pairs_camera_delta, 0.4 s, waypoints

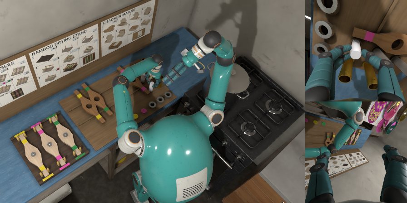R 76 -114 1246, -71 58 41, -20 39 -90, 126, tips 0 -75 146, 12 74 147, -12 74 147. L -5 -120 1896, -14 55 83, -86 -48 17, 21, tips 0 20 146, 12 -19 147, -12 -18 147. Base. Camera 1600, 13 -54 -83

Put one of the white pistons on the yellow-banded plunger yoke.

R: position x=-1 y=-1 z=-1 index index_x=+0 index_y=+0 index_z=+0 middle middle_x=+0 middle_y=+0 middle_z=+0 | L: position x=-6 y=-13 z=-29 rotation rx=+0.1 ry=+0.0 rz=+0.2 grip=-17 thumb thumb_x=+0 thumb_y=-13 thumb_z=-5 index index_x=+0 index_y=+10 index_z=-3 middle middle_x=+0 middle_y=+8 middle_z=-3 | base forward=+0 left=+0 turn_left=+0.0
